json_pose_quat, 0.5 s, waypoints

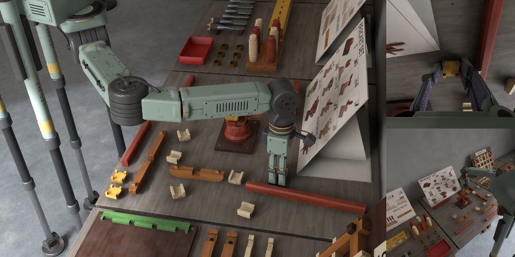R 826 8 21, 0 0 -100, 17 -99 0, 44. Base. Camera 1211 -899 939, -46 64 -61, 84 53 -8
{"arm": {"position": [0.826, 0.008, 0.021], "rotation": [0.001, -0.997, -0.083, 0.001], "gripper": 0.044}, "base": [0.000, 0.000, 0.000]}

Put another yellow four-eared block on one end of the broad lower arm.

{"arm": {"position": [0.826, 0.008, 0.022], "gripper": 0.000}}
